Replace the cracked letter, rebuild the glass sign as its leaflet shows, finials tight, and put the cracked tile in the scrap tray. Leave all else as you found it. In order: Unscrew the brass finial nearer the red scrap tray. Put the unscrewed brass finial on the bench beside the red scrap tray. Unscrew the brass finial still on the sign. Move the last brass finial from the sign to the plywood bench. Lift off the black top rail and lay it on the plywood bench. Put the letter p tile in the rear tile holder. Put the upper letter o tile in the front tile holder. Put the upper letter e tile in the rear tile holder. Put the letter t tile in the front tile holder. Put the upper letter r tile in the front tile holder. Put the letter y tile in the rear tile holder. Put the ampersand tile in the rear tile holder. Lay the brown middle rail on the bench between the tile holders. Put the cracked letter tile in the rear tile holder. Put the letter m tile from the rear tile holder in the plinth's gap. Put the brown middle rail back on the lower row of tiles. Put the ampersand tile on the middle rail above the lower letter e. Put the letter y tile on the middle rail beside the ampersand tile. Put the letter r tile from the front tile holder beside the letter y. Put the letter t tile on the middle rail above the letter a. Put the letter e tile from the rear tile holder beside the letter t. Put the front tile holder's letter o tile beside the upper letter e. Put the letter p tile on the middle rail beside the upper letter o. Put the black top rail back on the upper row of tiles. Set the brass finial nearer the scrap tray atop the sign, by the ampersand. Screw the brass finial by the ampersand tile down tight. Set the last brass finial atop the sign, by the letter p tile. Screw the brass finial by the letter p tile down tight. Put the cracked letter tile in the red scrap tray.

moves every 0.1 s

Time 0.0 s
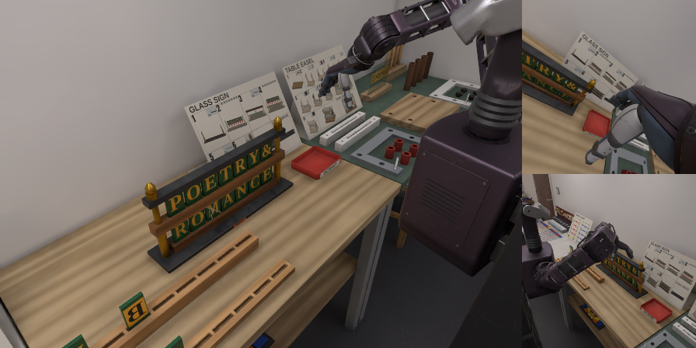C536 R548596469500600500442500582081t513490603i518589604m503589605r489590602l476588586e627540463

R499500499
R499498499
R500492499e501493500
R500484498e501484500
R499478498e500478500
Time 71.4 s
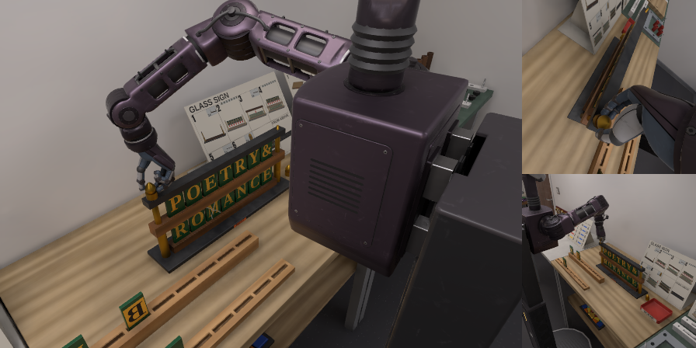C536 R437623414467591475573541555022t513520605i521553606m505556605r491534555l482533550e490543428

R497500500500450500500t501519495i498492497m500491497r500500497l501500498e504498505
R497500500500444500500t502523492i498488496m500488495
R497500499500443500500
R497500498500443500500t500515495i499491497m500490496r500500498l501500498
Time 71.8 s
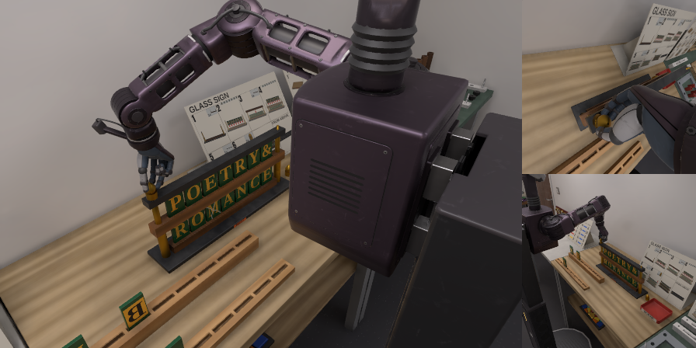C536 R436623414493591460517541590019t514523604i520553605m505556606r491534553l483533548e492543431

R497500497500443501500t500517495i498490497m500489496r500500498
R497500496500443501500t500519494i498489496m500488495r500500498l500500498
R498500495500443500500t501522493m499487495r500500498l500500498e509518515
R498500495500443500500r500500498e509518514
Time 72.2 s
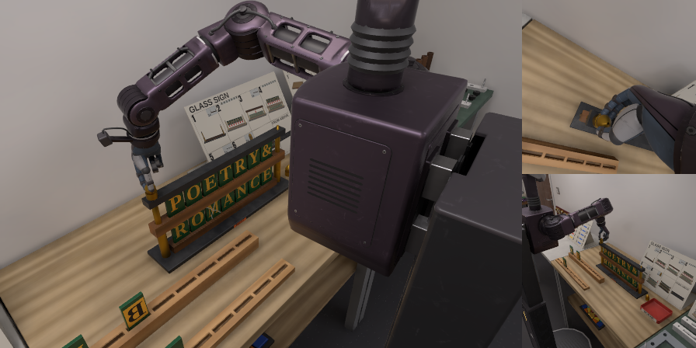C536 R436623414524591468447540575019t514523604i521553605m505556606r492534551l482533546e496546436

R499500495499443500500i498488496r500500498l500501498e507513510
R500500495499443500500t500521493m500487494r500501498
R501500495499443500500
R502500495499443500500
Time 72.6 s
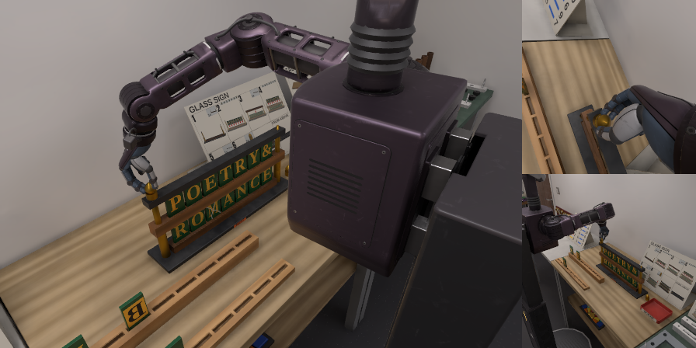C536 R435623413540591495410541513018t514523604i521553605m504556606r492535548l482534544e498551439

R503500495500443500500
R503500496500443500500e498513499
R504500496500444499500r500501499l500501499e496509496
R505500497500443499500
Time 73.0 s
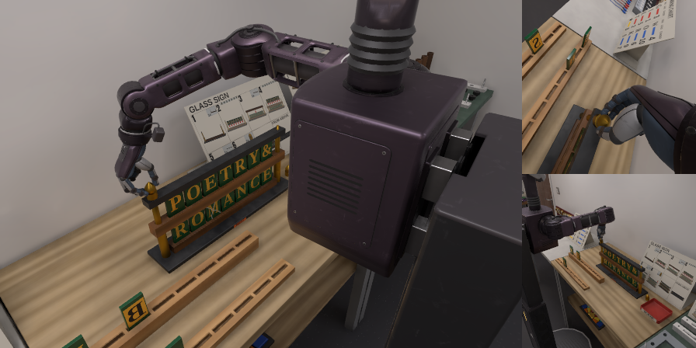C536 R435623413531591526428541444018t513524604i521553605m504556606r492535548l482534544e497556439

R505500498500443499500e494508494
R505500499500443499500e492506492
R505500499500444499500e492501491
R505500500500443499500e492496491
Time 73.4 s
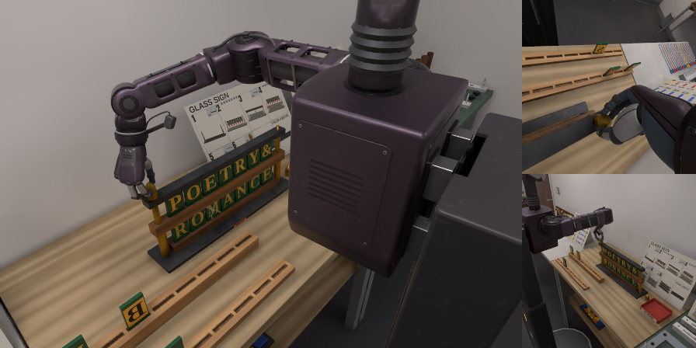C536 R436623412504591541490541409018t513523604i521553605m504556606r492536547l482535543e495559436

R505500501500443499500
R504500502501443500500
R503500502501455500500
R502500501501476499500
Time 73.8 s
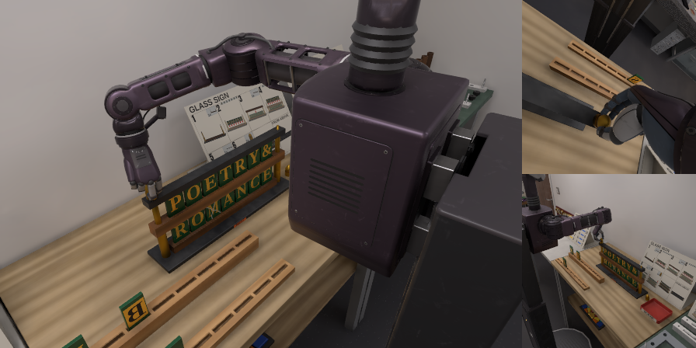C536 R437623413475591532555541427018t513523604i521553605m504556606r492536547l482535543e493559434

R500500501500493499500
R500500500
hold
Rt500516495i498492497m500489496
Rt500505499i499497499m500496499
Rt500499500i500501500m500501500
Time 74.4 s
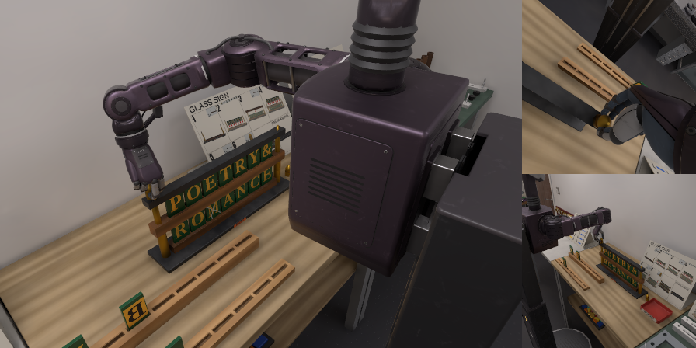C536 R437623413474592530560540431019t513523604i521553605m504556606r492536547l482535543e493559434

Rt500497500i500503500m500503500
Rt500495500i500505500m500506500
Rt500491500i500511500m500510500r500500501l500500502
Rt500494500i499510500m501506500r500499505l500499503
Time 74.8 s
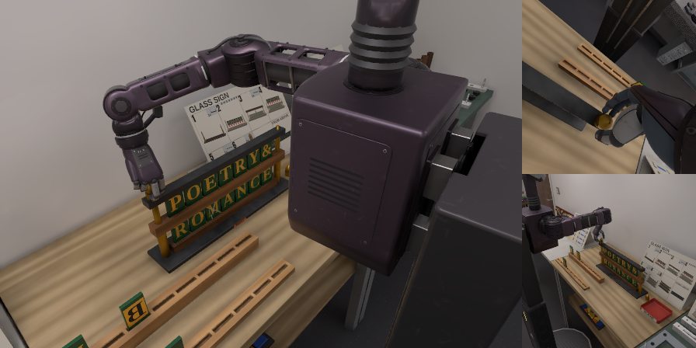C536 R436623413474592530559540430034t512516605i521562606m504564606r492535548l482535544e493559434

Rt500497500i499505500m501502500l500498505
Rr500499503l500499503
Rr500500502l500500503
R500500499501504500500i500499500r500500502
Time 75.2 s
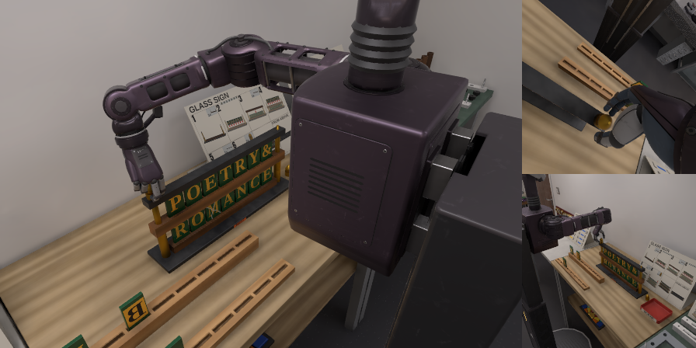C536 R436623413474591531559540430037t512515604i520564606m505564606r492534552l482533548e493559434

R499500498501522500500e500493501
R498500497500543500500r500500502
R498499497500554500500r500499502l501499501
R498499499500556500500
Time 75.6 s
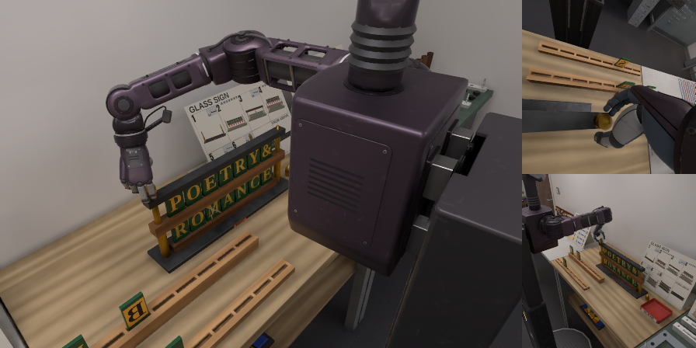C536 R436623413496591541510541409036t512515605i520564606m505564606r492534555l482533549e493558435

R497499499500557500500
R497499500500557500500
R498499500500557500500e504482504
R498499500500557500500
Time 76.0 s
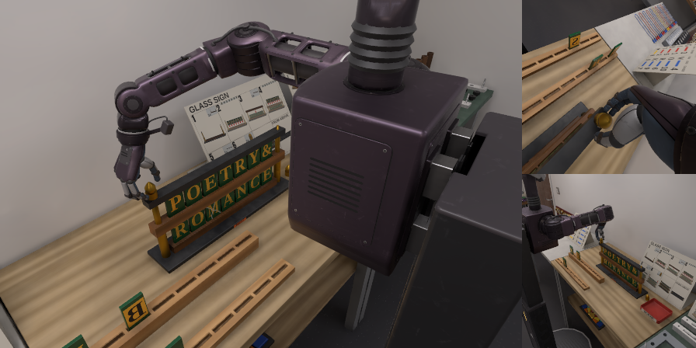C536 R436623413526591532442541430036t512515605i520564606m505564606r492533555l482533550e496554437

R498499501500557501500
R499500501500557500500
R499500502500558500500e503490501
R500500501500558500500e502495501
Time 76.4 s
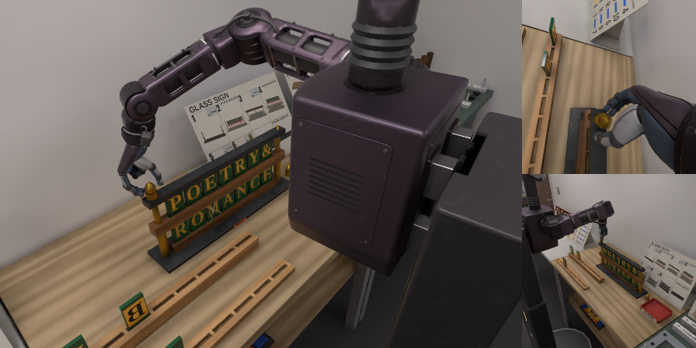C536 R436623413541591503409541493036t512515605i520564606m505564606r492533555l482533550e497548438

R501499501500557500500e502499502
R501499502500557500500
R502499501500557500500
R502500501501558500500
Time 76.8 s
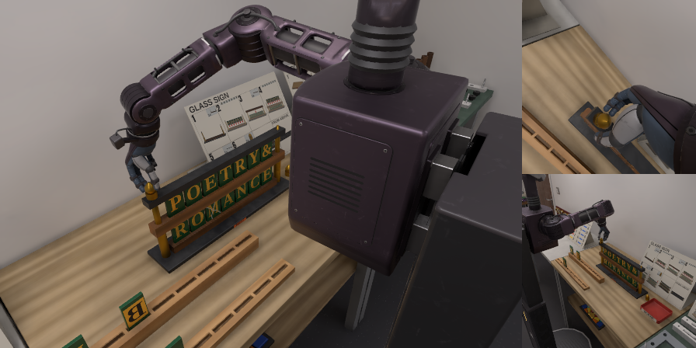C536 R436623414531591472432541560036t512515605i520564606m505564606r492533555l482533550e497547438

R502499500501557500500e494492491
R503499500501558500500
R504499499500558500500
R504500499500557500500e492495489
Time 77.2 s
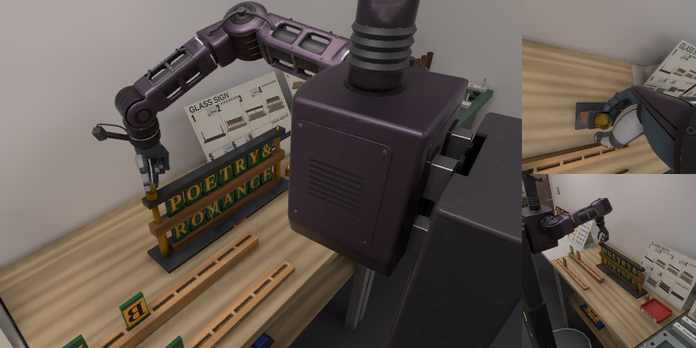C536 R436623414501591459497541591036t512515605i520564606m505564606r492533555l482533550e494545434

R504500498500557500500e491493487
R503499498501556500500
R503499497500557499500
R503500496500553499500e493498489
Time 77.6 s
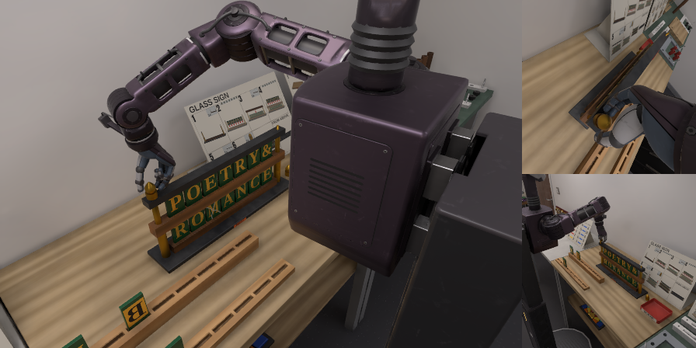C536 R437623414472591470564541565036t512515605i520564606m505564606r492533555l482533550e491544430

R502500497500534500500e494494490
R501499498501514500500
hold
hold
hold
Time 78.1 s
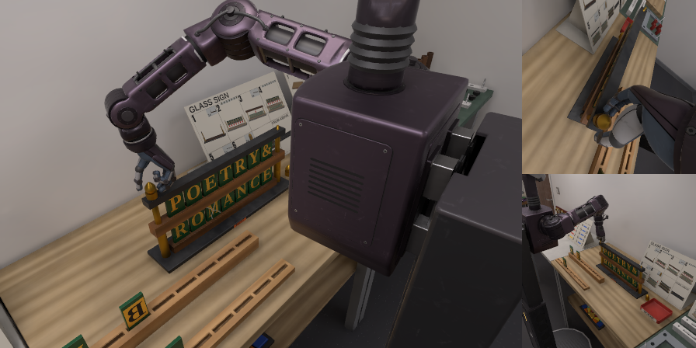C536 R437623413466591478576541551036t512515605i520564606m505564606r492533555l482533550e490543427

Rt500505500i500494500m500494500
R500500499
Rt500505500i500494500m500494500
Rt500504500i500494500m500494500
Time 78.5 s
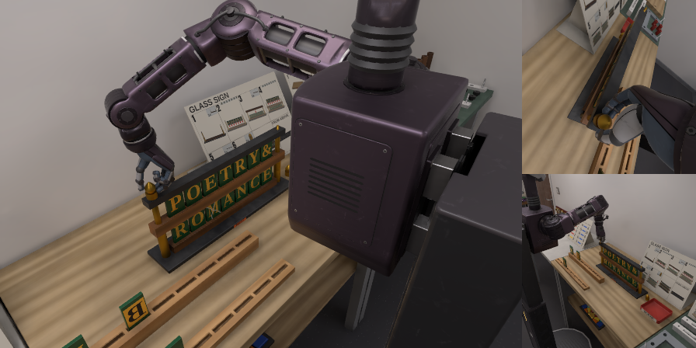C536 R437623414466591477576540551026t513520605i520558606m505558606r492533555l482533550e490543427

Rt500504500i500494500m500494500
Rt500504500i500498500m500499500
Rt500504499i499497499m500496498
Rt501508498i499496499m500495498r500501499l500500499
R499499499500488500500t501509498i499495499m500493498r500500498
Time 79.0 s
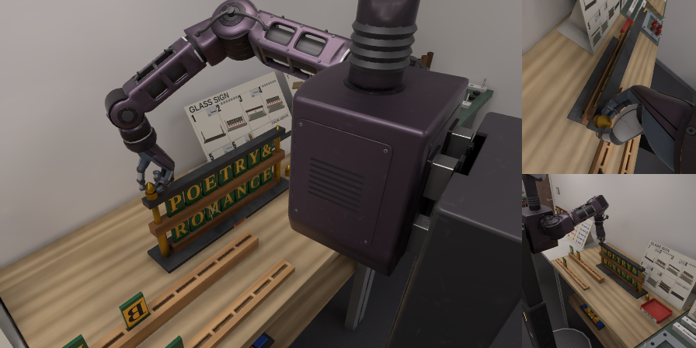C536 R437623414466591477576540551021t513522605i520554606m505557606r492534555l482533550e490543428

R498499500500467500500l500500498e503497503
R498500500500450500500t500509498i500495499m500492498r500500498
R497500500500443501500t500510497i499494498m500492497r500500498l500501498
R497500499499444500500t499511497m500491497e507499509
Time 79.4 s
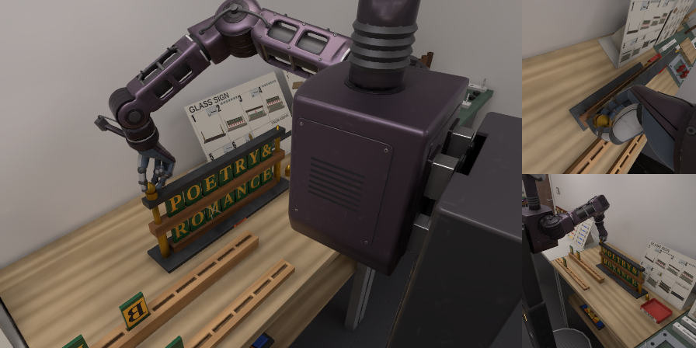C536 R436623414485591462534540585020t514522604i520554606m505556606r492534553l482533548e492542430

R497500498499443500500t499513496i499494498r500501498l500501498e509506513
R497500497500443500500
R497500496500443501500t499515496i499493498m499490496r500501498
R498500495500443501500t499516496i499492498m499489496l500500499e508516514
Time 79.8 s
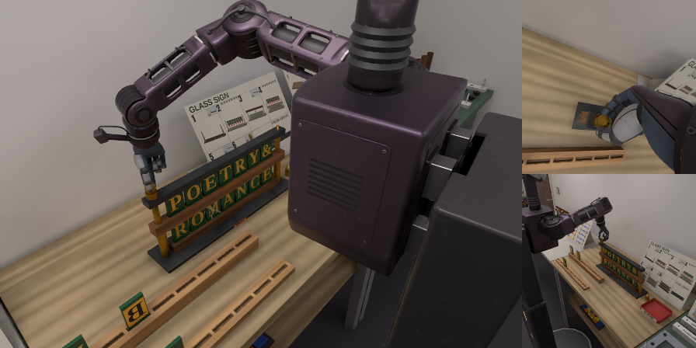C536 R436623414517591463463541583020t514522604i520553605m505556606r492535551l482534546e495545435

R499500495499443500500t499517495m500489495r499501498e509514513
R500500495499443500500t499518494i499491497m500488494l500501499
R500500495499442500500
R501500494500442500500t499520493i498490496m500486494r500500499l500501499
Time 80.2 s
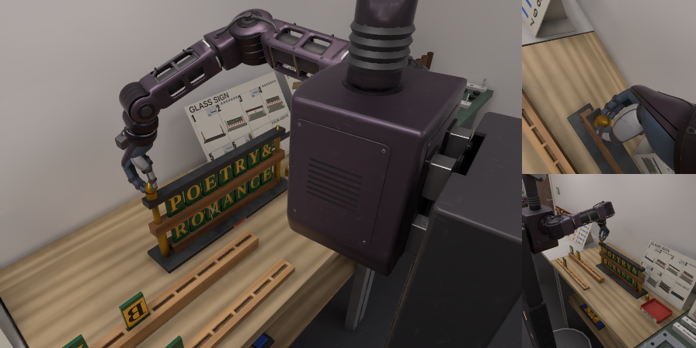C536 R435623413538591487414541531019t513523604i521553605m505556606r491536549l482535545e497550439

R502500495500443500500
R503500495500443500500e499513501
R503500496499444499500t500521493i498489497m499485494r500501499l500500499e499511499
R504500496499443499500e496513497
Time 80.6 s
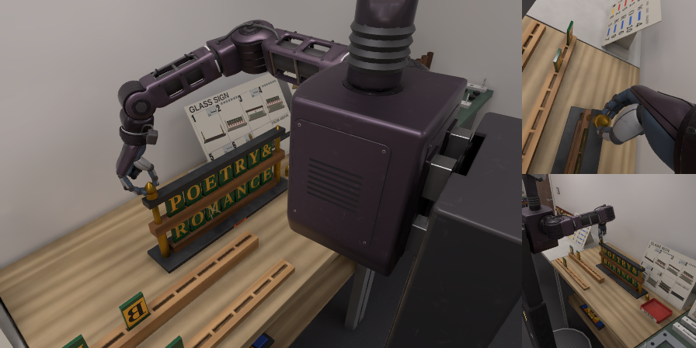C536 R435623413536591519418541460019t513524604i521553605m505556606r491536548l482535544e498555439

R504500497500443499500e496512496
R505500498500443499500e494507494
R505500499500443499500e492505492
R505500500500443499500e493502492
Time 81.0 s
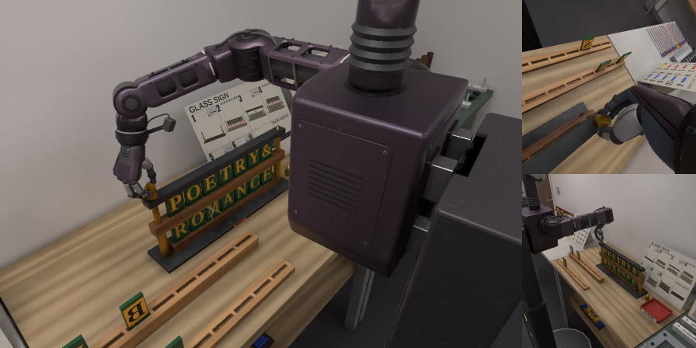C536 R436623412512591539472541413018t513524604i521553606m505556606r491536548l481535543e495558437

R505500500500443500500
R504500501500443500500
R504500502501442499500
R503500502501455499500
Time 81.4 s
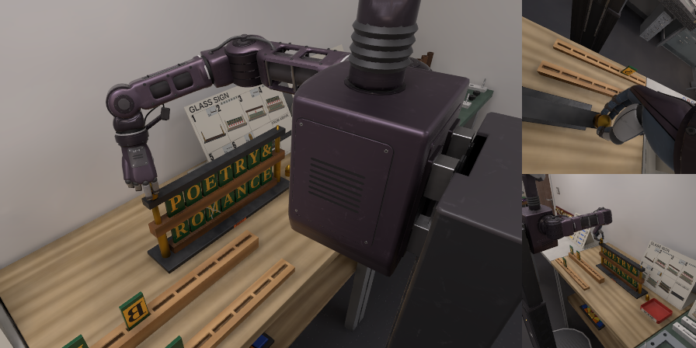C536 R437623413480591535544540420018t512524604i521553606m505556606r491536548l481535543e493560435

R501500501501477499500
R500500500501493500500
hold
hold
